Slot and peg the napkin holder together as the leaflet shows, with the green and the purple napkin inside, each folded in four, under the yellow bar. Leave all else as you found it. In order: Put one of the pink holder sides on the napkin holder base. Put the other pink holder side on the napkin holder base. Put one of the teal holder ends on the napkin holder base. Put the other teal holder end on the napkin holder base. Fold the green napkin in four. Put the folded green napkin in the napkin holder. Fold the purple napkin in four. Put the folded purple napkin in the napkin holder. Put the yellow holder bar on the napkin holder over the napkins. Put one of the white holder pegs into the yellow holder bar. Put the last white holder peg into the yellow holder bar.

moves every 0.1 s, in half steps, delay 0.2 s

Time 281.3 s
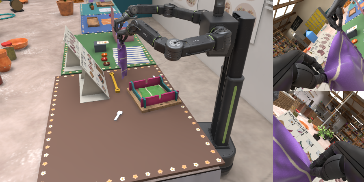C531 R460630680472595483419467451000t515533605i522540605m505539605r491536547l482535543e562603722 L473630624475594521573533440000t516460603i520449605m505461605r492464547l482465543e548615545

hold
hold
hold
hold
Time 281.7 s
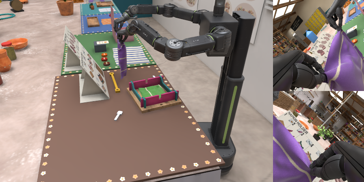C531 R460630680472595483419467451000t515533605i522540605m505539605r491536547l482535543e562604722 L473630624475594521573533440000t516460603i520449605m505461605r492464547l482465543e548615545

hold
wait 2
R506502499 L504502500
R516522501501500497500 L515522503498500496500
R527546504503500494500 L526546507495500494500
